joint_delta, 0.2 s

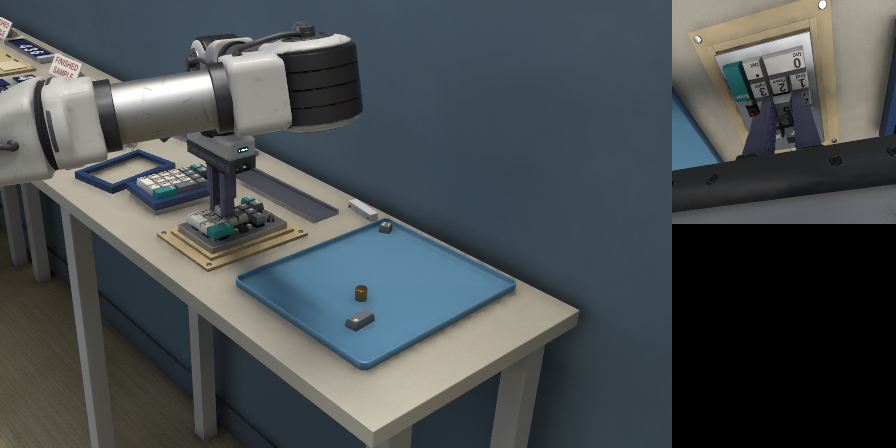R joints 19 98 -100 111 -86 78 -102, 619 266 53, -1 0 -100, -22 97 0, 17. Torso joints 626. Base. Camera 225 -798 593, 43 78 -45, 88 -47 3

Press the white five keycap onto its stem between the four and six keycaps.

R500499499500499499501496 B500500500
